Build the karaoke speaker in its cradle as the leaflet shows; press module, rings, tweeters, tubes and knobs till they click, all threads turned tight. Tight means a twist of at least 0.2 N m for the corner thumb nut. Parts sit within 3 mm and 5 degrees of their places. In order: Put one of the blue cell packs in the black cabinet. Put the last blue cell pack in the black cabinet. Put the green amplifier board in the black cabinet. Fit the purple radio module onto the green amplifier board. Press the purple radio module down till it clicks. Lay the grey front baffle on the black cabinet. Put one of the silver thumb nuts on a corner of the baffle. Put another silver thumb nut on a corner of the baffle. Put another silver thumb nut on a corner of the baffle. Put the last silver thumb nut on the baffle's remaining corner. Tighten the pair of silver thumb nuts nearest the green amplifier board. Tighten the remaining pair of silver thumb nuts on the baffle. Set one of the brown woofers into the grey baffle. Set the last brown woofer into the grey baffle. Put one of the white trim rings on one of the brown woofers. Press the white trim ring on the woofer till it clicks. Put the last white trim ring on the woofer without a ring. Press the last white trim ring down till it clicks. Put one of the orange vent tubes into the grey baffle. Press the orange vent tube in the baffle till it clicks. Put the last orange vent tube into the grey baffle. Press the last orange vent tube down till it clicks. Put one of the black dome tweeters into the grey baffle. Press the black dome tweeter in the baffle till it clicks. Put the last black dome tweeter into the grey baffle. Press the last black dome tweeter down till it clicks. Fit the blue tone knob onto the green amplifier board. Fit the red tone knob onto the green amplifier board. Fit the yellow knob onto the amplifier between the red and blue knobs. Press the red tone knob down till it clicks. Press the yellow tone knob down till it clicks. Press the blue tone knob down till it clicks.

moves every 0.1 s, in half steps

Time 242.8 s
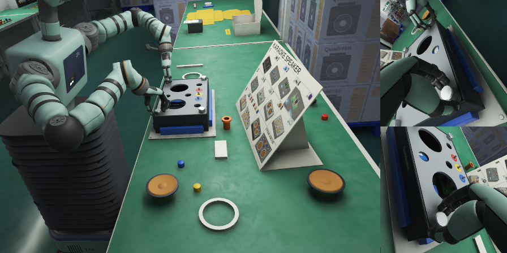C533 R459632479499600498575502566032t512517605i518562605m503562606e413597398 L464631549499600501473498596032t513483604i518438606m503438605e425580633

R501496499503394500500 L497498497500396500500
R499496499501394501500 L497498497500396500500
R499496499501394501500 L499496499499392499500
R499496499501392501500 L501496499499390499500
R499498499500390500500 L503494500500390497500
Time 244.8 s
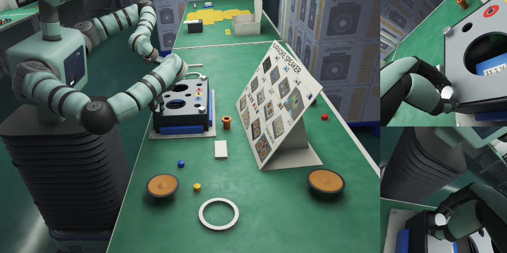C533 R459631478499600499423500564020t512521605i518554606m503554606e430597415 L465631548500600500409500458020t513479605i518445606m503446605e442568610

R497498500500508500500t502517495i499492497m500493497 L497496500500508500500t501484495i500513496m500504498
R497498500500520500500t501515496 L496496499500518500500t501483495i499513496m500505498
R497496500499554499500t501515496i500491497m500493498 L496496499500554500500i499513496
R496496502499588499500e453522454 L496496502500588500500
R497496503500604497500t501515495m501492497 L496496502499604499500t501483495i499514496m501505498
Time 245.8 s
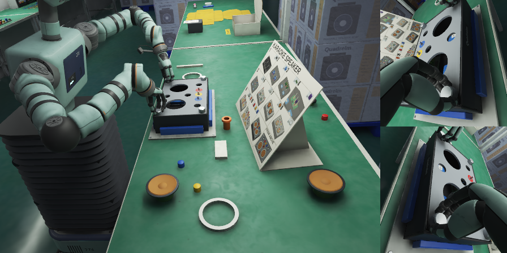C533 R459632479500600499551501586016t512524604i519552605m503554606e411596397 L464632548499600502446498584017t513476604i518447606m504446605e423578635

R499496501500608500500 L500496503497606500500
R499496501500608500500 L500496503497608500500
R499498501499608499500 L500496503499608501500
R497498500499608499500 L499496501499608501500e556522440
R497496500499610499500 L499496501500608500500
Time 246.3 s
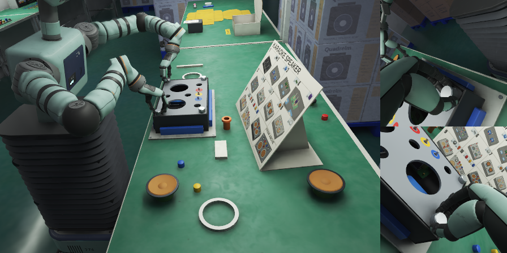C533 R460632479499600500599501490017t513525604i517553606m504555606e422591405 L464632549500600500553500585017t514476604i518446606m504446605e432585626

R497496500499602499500 L500496500500600500500
R497496500497562497500 L499496501501562501500
L497496500503522500500
L496496499501504499500
hold
Rt501514496i500490497m500492497 Lt500487496i499511496m500505498
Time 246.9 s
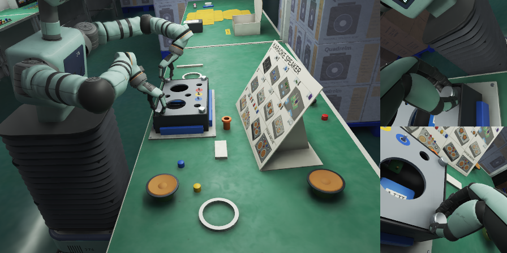C533 R460632479500600499589499454017t513524604i517553606m504554606e432581416 L464632549500600500581500559017t514476604i518447606m504446605e439586617

Rt500505499i500497499m500497499 L497496500500498500500t500496499i500504499m500501499
R496496499500496500500t500499500i500501500m500501500 L497496500500496500500t500501500i500499500m500499500
R496496499500492500500t500499500i499501500m500501500 L497496500501494499500t500501500i500498500m500498500
R497496500499484501500t500498500i499501500m500502500 L497496500501486499500t500501500i500498500m500498500
R496498502500450503500t500498500i500502500m500502500 L499496499500448500500t500502500i500498500m500498500
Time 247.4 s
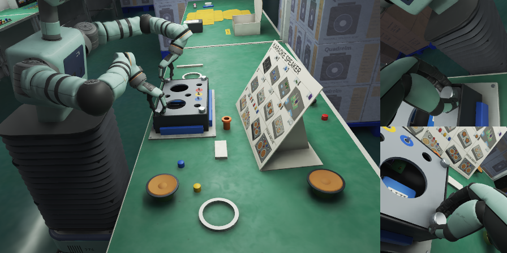C533 R460632479500600499592500460021t513522605i517556606m503556607e431583415 L464631549500600500577500564022t514478604i518444606m503444605e439586618

R494498500501412501500t500495499i500506499m500506499 L497496497500410500500t500505500i500493500m500495500
R494496497501394499500t500495500i500507499 L496498499500394500500t500505500i500493499
R496496496501390499500t499496500e426548439 L496498499500392500500t499503500e448472556
R499496499501390499500i500502500 L499498499500392500500i500498499
R499498499501392499500i501499500 L500498500500392497500i500501500m500499500
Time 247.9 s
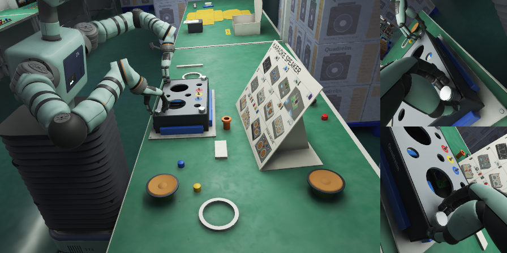C533 R459632479499600498586502551033t513517604i517563605m503562606e413596398 L464632549499600501492499600032t513483604i518437605m503439605e426580633

R499498499501394501500 L499496499500394497500
R499496499501396501500i500499500m500499500 L497496497500396500500
R501496499503394500500 L499498499500394500500
R501496499501392501500 L500496497499392499500
R499498499500390500500 L503496497500390497500
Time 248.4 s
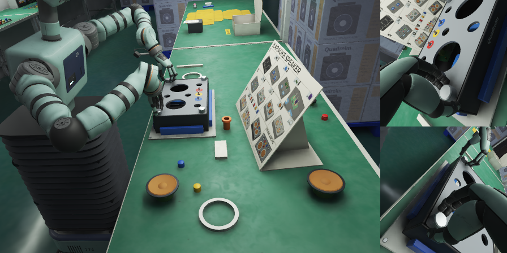C533 R459632479499600499502501600032t513517604i518562605m503562606e416600401 L464632548498600501411498545032t513483604i518438605m503438605e427575631

R497496500500390500500 L503496500500390497500
R497496500500392500500 L500496500501390499500
R497496500500396500500 L500496500503396500500
R499496499499432499500 L500494500504434498500
R497498500499476499500 L499494501503476497500
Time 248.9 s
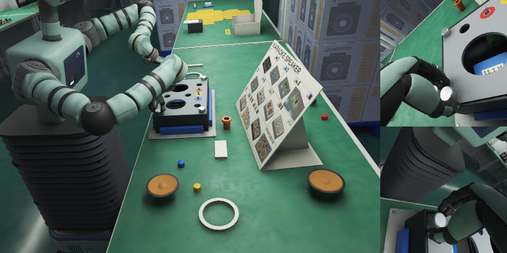C533 R460632478500600500422500563032t513517604i517561605m503561606e430597415 L465631548500600500409499458032t513483604i518438605m503438605e442568610

L496496502
R496496502
Rt500502500i500498500m500497500 L497498500501500501500t500498500i500502500m500502500
Rt500505500i500496500m500494500 Lt500495500i500505500m500505500
Ri500496500
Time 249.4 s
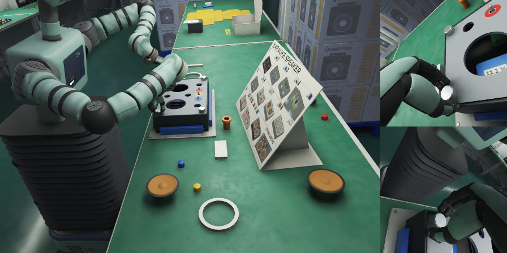C533 R459632478500600500421500561028t513518604i517560605m503559606e430597415 L465631548500600500410500456028t513481604i518440605m503440605e442567609

R499496501500502500500t500504500i500496500m500494500 L497496500499502501500t500496500i500505500m500505500
Rt500504500i500496500m500494500 Lt500496500i500505500m500505500
R496496502500502500500t500504500i500496500m500494499 L499498501500502500500t500496500i500505500m500505500
Rt500499500i500496500m500500499 L497498500t500499500i500502500m500501500
R497498500500504500500i500495500 L497498500500502500500t500491497i499505498m500502498
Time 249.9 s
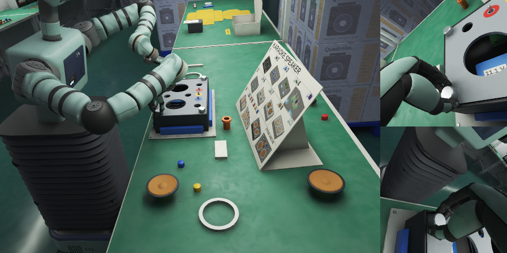C533 R459631479500600500422500562021t513521605i517554605m503553606e430597415 L465631548499600500409500457020t513478605i518446606m503445606e442567610

Rt500506499i500499500m500497499 L497498500500504500500t501484495i499509497m500504498
R499496499499508499500t501514497i500495498m500494499 L497498500500508500500t501482494i499511496m500506498
R500498500499516499500t501514497 L497496500500516500500t501482494i499512496m500507498
R499498501500550500500t501514496i500493497m500493497e475520477 L496496502500550500500t501485495i500510496m501506498
R496498502500586500500i499492497 L496496502499586501500t500487496i500509497m501505498
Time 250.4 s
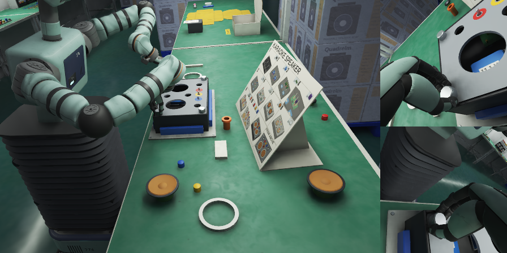C533 R460632478500600499436501577018t513523604i518554605m503553606e427599412 L465632548499600501403499477017t514476604i518447605m503446605e439571616

R496496502499602499500t501514496i499491497 L494496500499602501500
R496496502500606497500t502516495i499491497m501493497 L494496500497608500500t500485495i499510497
R497496500501608499500t502518494i500490497m501492497 L496498502497610500500t500483495i499511497m500506498
R499496501501608499500t502519494 L497498503497608500500i499512497
R499496501501608499500i499489497 L497496503497608500500i499512496m500507498
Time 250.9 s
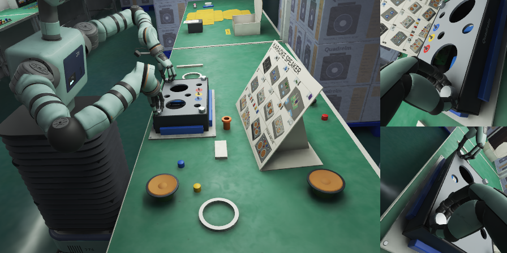C533 R459632479500600498531502595017t513523604i518553605m503553606e412598398 L464632548498600502428498570017t514475604i518446605m503445605e424577634

R497496503501608499500e493486490 L499496504497608500500
R497496503501606499500 L500496503497606500500
R499498501500608500500 L500496503497606500500
R499498501500608500500 L500496503497608503500
R499496501499608499500i499488496m501490496 L499496501497608503500e556524440
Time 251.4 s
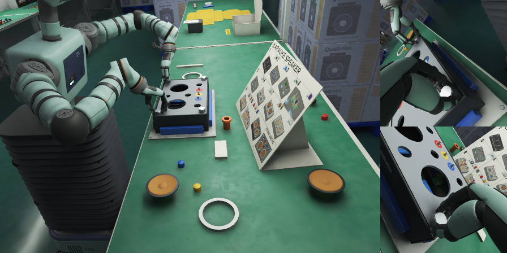C533 R460632479499600500597501523017t512524604i518554605m503554606e418593402 L464632549500600501522499597017t514475604i517446605m503445605e429584629

R497496500499608499500 L499496501499608501500
R497498500499604499500 L499496499500604500500
R497496500497566497500 L499496499500568500500
R496496502496524499500 Lt498483494
hold
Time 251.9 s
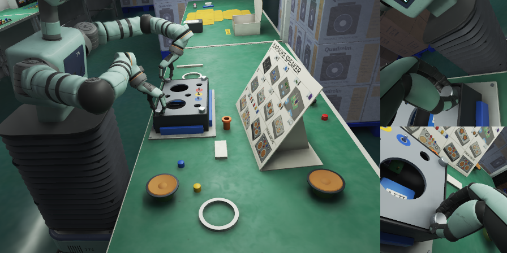C533 R460632479500600499589499454017t513524604i517553605m503554606e432581416 L464632549499600500580501560017t515475604i517446605m503446605e439586617

R496496499
Rt501514496i500491497m501492497 Lt498487496i500510497m501505498
R496496502500498500500t500505499i500496499m500497499 Lt499495499i500504499m500502499
R496496502500496500500t500499500i500501500m500501500 L496496499500498500500t500501500i500499500m500499500
R497496500499494501500t500499500m500501500 L496496499500494500500t500501500
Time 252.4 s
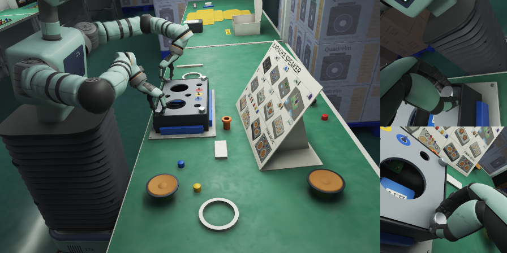C533 R460632479500600500589499455019t513523604i518555605m503555606e432581416 L464632549499600500580500560019t514477605i517445605m503445605e439585617

R497496500499488501500t500498500i499501500m500502500 L497496500500486500500t500501500i500498500m500498500
R496498502500454500500t500498500i500502500m500502500 L497496500500452500500t500501500i500497500m500497500
R494498500501418501500t500495500i500505500m500506500 L496498499501412499500t500504500i500495500m500494500
R494496497501402501500i500506500m501507499e428572430 L496498499501392499500t499505500i500495500
R494496497500398500500i500504500m501505499 L499496499500386500500e448470556
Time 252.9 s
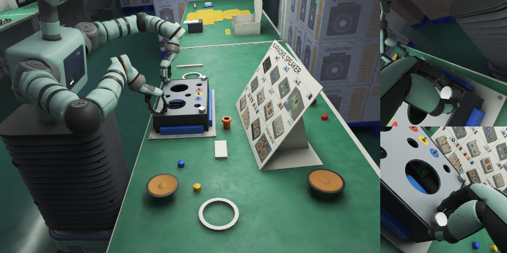C533 R459632479498600499600502507029t513518604i518560606m503561606e421593405 L464632549499600501533499594028t514481605i517441605m503440605e431584628

R499498499501396499500m500501499 L499498499500386500500i500497500
R499498499501396499500m500499500 L499498499500388497500
R500498497501400499500 L499498499500392497500t499500500
R500496497503406500500 L497496497499396499500
R499496499501404501500 L500496497500394500500
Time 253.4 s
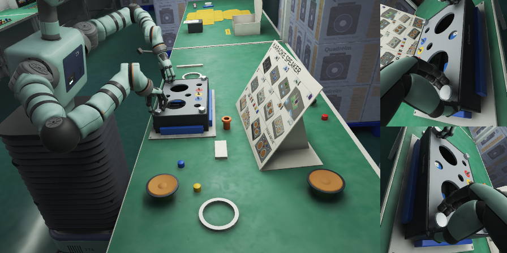C533 R459632479500600499552501585032t513517604i518562606m503562605e411597397 L464632549499600501434498576033t512484605i518438605m503438605e423575634

R499498499500400500500e532524527 L500496497500390500500
R500498497500398500500 L501496499500420497500
R499498499500396500500 L503494500501466496500
R499494501500396500500
R496494502500398500500 L496498502
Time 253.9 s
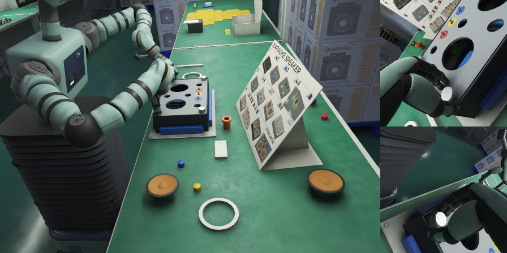C533 R460632478500600500458500591032t513517604i517561605m503562605e422600407 L465631548499600500404499529032t512483605i518438605m503438605e430575628

R496496502500430500500 L496498502
R499498501497472500500
R499498499497494500500
R497498497
hold
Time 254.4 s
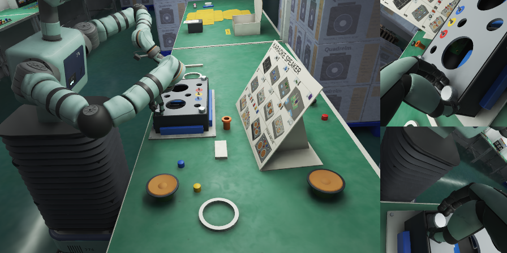C533 R459632479500600499432500573032t513517604i518562606m503562605e428599413 L464631548499600501404499529032t512483605i518438605m503438605e430575628

hold
Rt500504500i500495500m500496500 L497496500499502499500t500495500i500503500m501504500
R497498500501502499500t500505500i500494500m500495500 Lt500494500i500505500m501506500
Rt500505500i500494500m500495500
Rt500504500i500494500m500495500 L499498499500502500500t500495500i500505500m500506500
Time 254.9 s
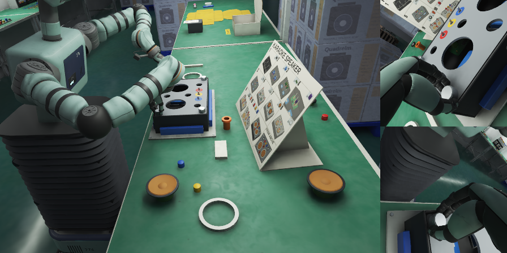C533 R459632479500600500433500574023t513521605i518556606m503557605e427599412 L464631548500600500404500529023t513478605i517442605m504443606e430575628

R499496499500502500500t500499500i500494500m500495500 Lt500495500i500505500m500506500
Rm500494500 L497496500500502500500t500500499i500505500m500500499
R497498500500502500500t500504499i500496499m500499499 Lt500496499i500501500m500502499
R497498500500504500500t501512497i500492497m500497498 L497498500500504500500t501488497i500506498m500505498
R499498499500508500500t501519495i499488495m500495497 L499498499500508500500t502482495i500510497m500508498
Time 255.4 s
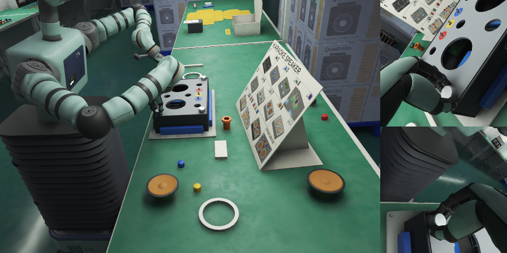C533 R459632479500600500434500575019t513522604i518552606m503554605e427599412 L464631548500600500405500532019t513477605i518445606m504445606e429575629

R499496499501518499500t502520494i499487495m500494497 L499496499499518499500t501486496i500508497m500507498
R499496501500550497500m500493497 L496498502499554501500m500506498
R499496501500584500500 L496498502501592501500
R497496500500596500500m501494498 L496498502500606500500t500486496i499508498
R497496500500596500500e450502459 L497496503499604499500t500483494i499510497m501507497
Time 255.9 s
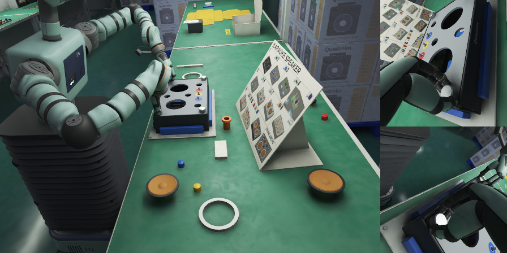C533 R459632479500600499485501599017t512523604i518551605m503553605e418600403 L464632548499600501440498580017t514475604i518445605m503446606e423575634

R499496501501596499500 L499496501499606499500t500482494i499512497m501508497
R499496501501598499500 L499496501497608500500i499512496
R497496500501600499500 L499496501499610501500
R497496500500600500500 L499496501500612500500
R497496500500600500500e522492512 L497496500500612500500
